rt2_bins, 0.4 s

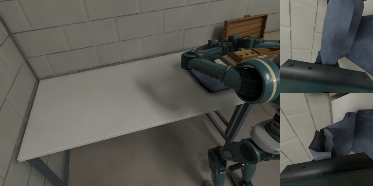R 641 -86 1053, 91 16 -38, -37 -6 -93, 13. L 638 45 1048, 92 -11 -38, -38 2 -93, 15. Base. Camera -361 750 1673, 73 -13 -67, -24 -97 -7

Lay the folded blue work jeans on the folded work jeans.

0 114 128 116 128 128 128 239 114 128 116 128 128 128 236 128 128 128
